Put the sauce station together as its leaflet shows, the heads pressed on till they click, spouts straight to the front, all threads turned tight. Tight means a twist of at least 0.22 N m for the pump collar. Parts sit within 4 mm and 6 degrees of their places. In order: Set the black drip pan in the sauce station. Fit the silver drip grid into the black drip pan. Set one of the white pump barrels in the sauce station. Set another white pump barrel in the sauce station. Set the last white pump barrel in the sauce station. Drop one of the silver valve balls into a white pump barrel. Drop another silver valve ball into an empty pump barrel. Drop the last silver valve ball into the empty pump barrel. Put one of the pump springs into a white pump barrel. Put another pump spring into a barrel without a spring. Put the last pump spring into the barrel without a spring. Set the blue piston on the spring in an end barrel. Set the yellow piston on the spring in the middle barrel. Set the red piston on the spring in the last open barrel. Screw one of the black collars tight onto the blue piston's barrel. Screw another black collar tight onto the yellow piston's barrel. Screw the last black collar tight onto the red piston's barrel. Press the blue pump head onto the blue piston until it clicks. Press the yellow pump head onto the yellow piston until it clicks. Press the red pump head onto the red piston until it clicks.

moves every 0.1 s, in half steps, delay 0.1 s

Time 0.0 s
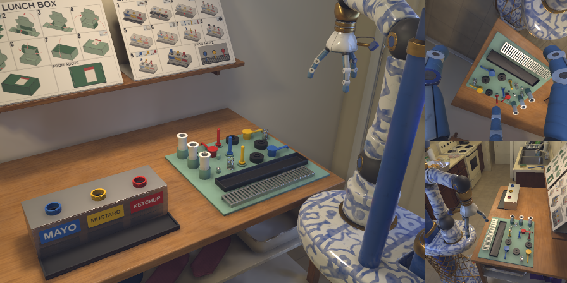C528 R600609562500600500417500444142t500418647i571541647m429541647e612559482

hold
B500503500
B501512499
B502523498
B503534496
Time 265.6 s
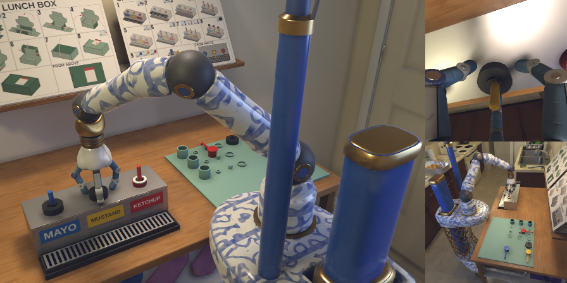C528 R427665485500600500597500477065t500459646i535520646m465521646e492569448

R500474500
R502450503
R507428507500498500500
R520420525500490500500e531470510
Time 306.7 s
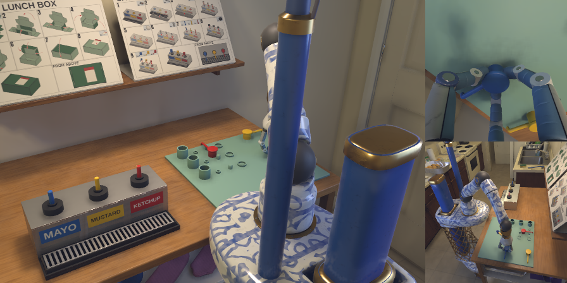C528 R561689587500600500418500557025t500479645i517511646m482510646e546572528

R498476497t500525486
R483466485i468480475
R465458473500502500500
R443458454500504500500
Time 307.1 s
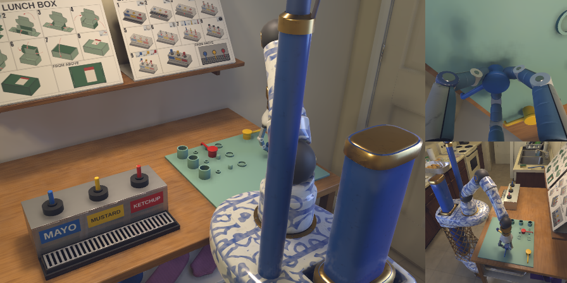C528 R558683585500600500418500557025t500479645i517511646m482511646e545569525

R425464442500508500500
R415466434497516499500
R414466433497520499500
R414466433498524501500
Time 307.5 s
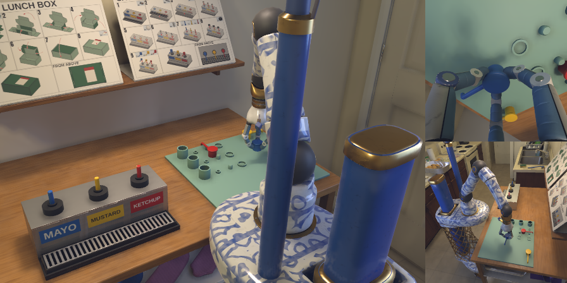C528 R542675573500600500423500564025t500479645i517511646m482511646e539560514

R414466433498528501500
R412468434498530501500
R412468434498530501500
R414466433500528500500
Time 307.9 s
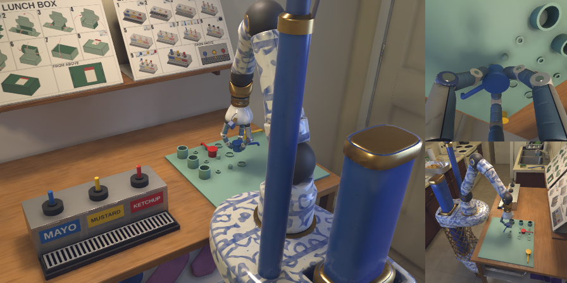C528 R524668559500600501437499578025t500479645i517511646m482511646e533553500

R415466434499528498500
R412466434497530499500
R414468433498530501500
R414468433498530501500
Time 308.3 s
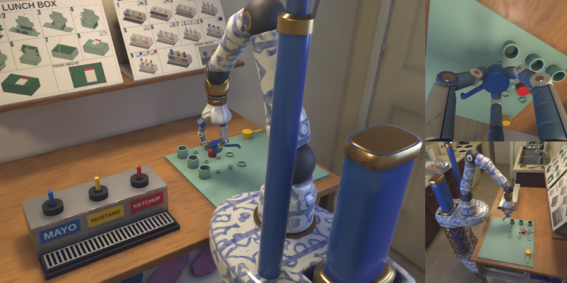C528 R505661545501600501455500589025t500479645i517511646m482511646e531549487

R415466434498530501500
R413466435498530501500
R415468434498528501500
R412466434498528501500
